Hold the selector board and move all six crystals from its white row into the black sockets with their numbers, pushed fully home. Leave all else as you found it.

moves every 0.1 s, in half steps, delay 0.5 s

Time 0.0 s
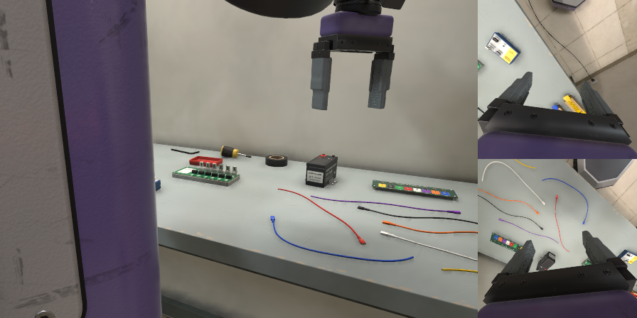C514 R541509380500600500405500467094e474422342 L404520404500600500405500468094e382442326

hold
Le488506503
Le469516504
Le455528507
Le451536507
L500500500e454542508
Le455548507
Le460552508
Le466554507
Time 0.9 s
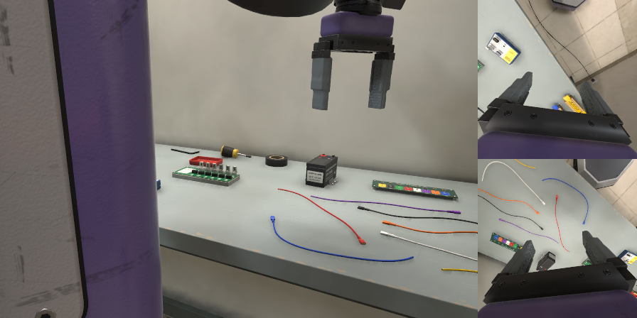C514 R541509380500600500405500467094e474422342 L404520404500600500405500468094e378445327

Le473556507
Le476560505
Le480562504
Le486564503
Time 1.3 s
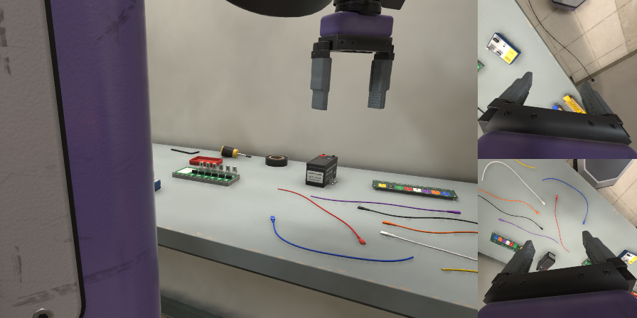C514 R541509380500600500405500467094e474422342 L404520404500600500405500468094e370453328

R490504508503496501482 L512504502503498497460e493558505
R472514526507490506500 L532512504507492491460e497540503
R449526549511482511500 L559520508513484484460e499530503
R431536564514476514500e501502504 L582526510518478480460e501524502
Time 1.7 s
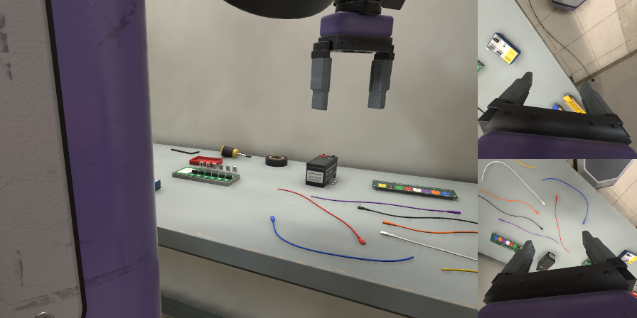C514 R541509381500600500405500467094e474422342 L404520404500600500405500467094e365463329

R418542576517472515500 L598530512521476477460e501524502
R412544581519470516500e502502506 L605530514522474474485e505526502
R409544584520468518500e507500506 L605532514523474471500e507530501
R409544584521466520500e518508523 L605530514523474471500e510530503
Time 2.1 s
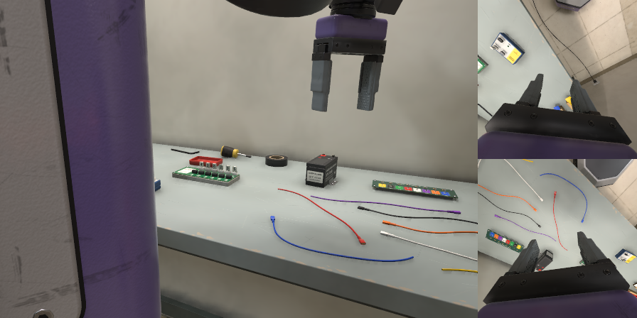C514 R535512386496600504408498461076e473422342 L410522405506600505408507462028e365471330

R409544584521468520500e521514530 L607532513523474471500e514530503
R409544584521468520500e522516534 L607530515523474471500e521530504
R407544585520468518500e525520535 L607532515525474471500e526532505
R408544582520468518500 L606532516525474471500e529532503
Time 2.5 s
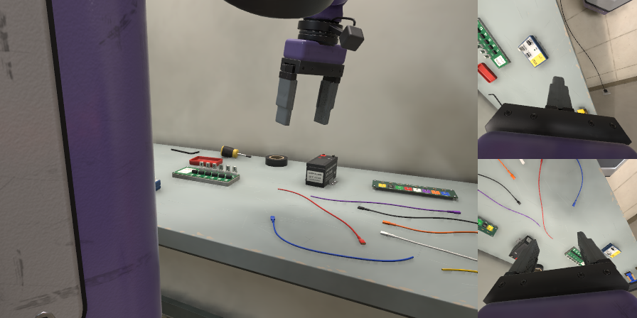C514 R520520400485598513417495444076e474423344 L428528407519596520418527450000e366476330

R406542583520468518500 L605532514525472471500e539530506
R408542582521468520500 L605530514523472471500e547528505
R411542579521470520500 L600528513523474471500e551530503
R420540573520472518500 L593528512522476474500e555532502
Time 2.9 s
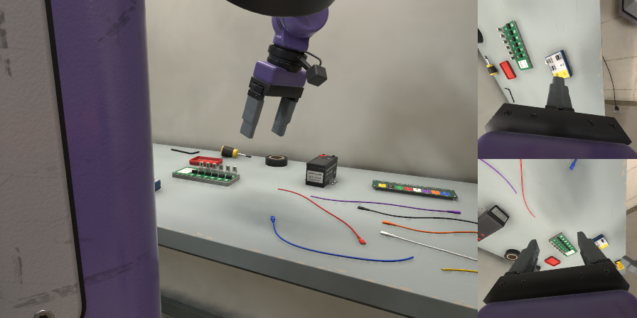C514 R506527413473594519429494430076e478426350 L444532410529589534431544443000e370481331

R430534563519476514500 L579524509519480477500e549532498
R443526551515480511500 L563518507515484483500
R460516534509486507500 L541510505510490487500
R479508517 L522506502
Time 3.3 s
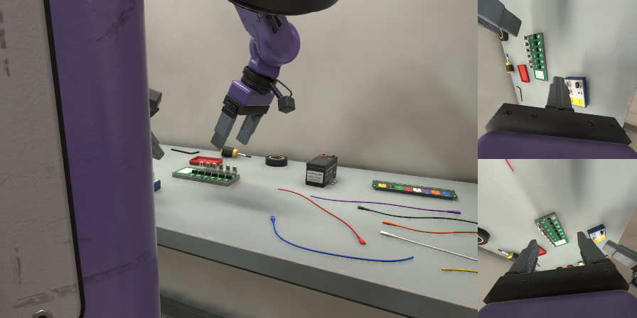C514 R488536430457587523447496416076e483433357 L465539413537576553452565440000e378486332

L506502500503498497500
R498498501503500501500
R500498500
hold
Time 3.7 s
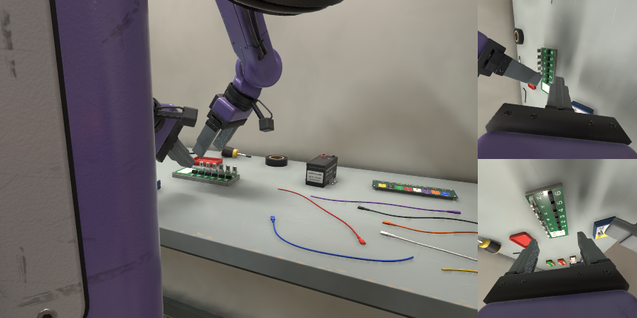C514 R479540438449583524456499410076e486441363 L475541414538568562464573442000e386491331

hold
R500518500
R500534500 L500500500
R500546500
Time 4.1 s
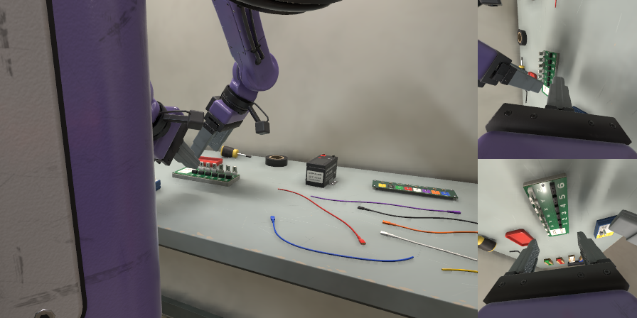C514 R478540438448582525457500410076e486441364 L475542414539567563466574443000e386491331

R500548500
R500546500
R499540498
R499530498
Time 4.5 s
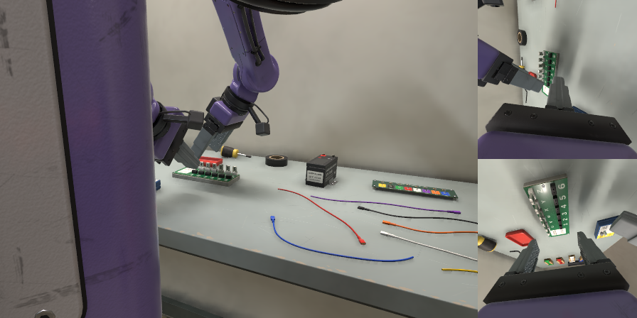C514 R478542438448582525457500410076e487443364 L475542414539567563466574443000e386491331

R500520500
R500512500
hold
hold
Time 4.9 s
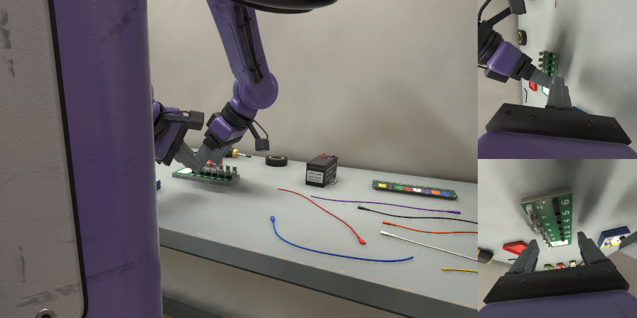C514 R478551438448582524457500410076e487448367 L476542414539567563465574443000e386491331

R500498500500500500460
R500498500500500500460
R500498500500500500460
R500500500500500500490
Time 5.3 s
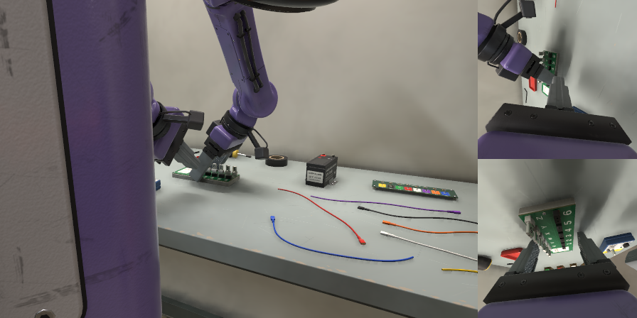C514 R478554438448582525457500410076e488450368 L476542414539567563465574443000e386491331

R500500500500500500490
R500498500500500500490
hold
hold
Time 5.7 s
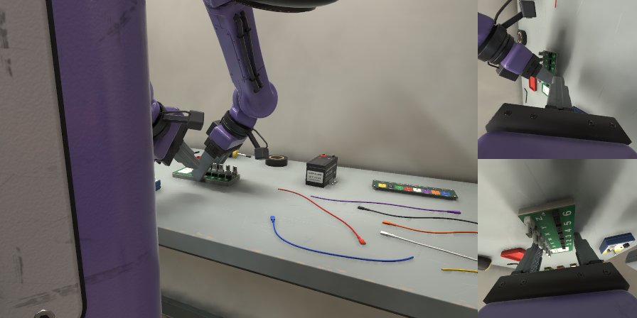C514 R478554439448582525457500410061e488450368 L476542414539567563465574443000e386491331

R499500498
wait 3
R500494500
R502488499500498500500
R504488494500492500500
R508492484500486500500
